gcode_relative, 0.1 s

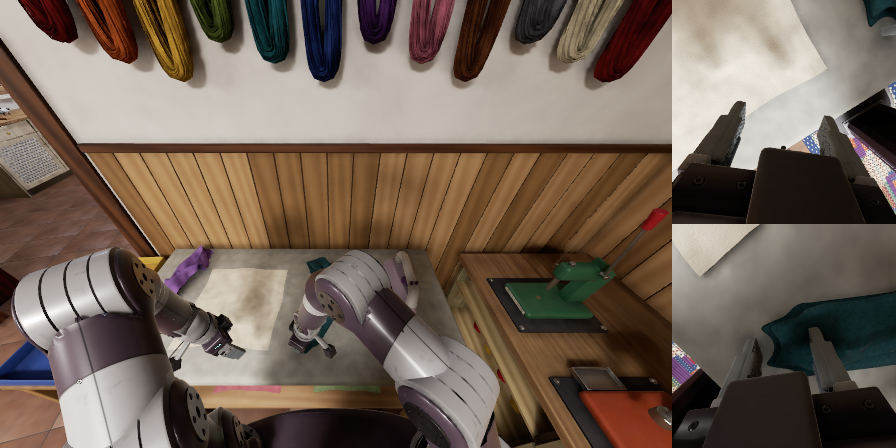R 369 110 886, 18 20 -96, 89 -46 7, 53. L 335 304 949, 19 -17 -97, -70 -71 -1, 80. Base. Camera 49 2 1626, 77 0 -63, 0 -100 0

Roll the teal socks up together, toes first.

T1 G91 G1 X1.2 Y-0.2 Z-3.5 A-0.3 B-0.2 C0.1 S53.3
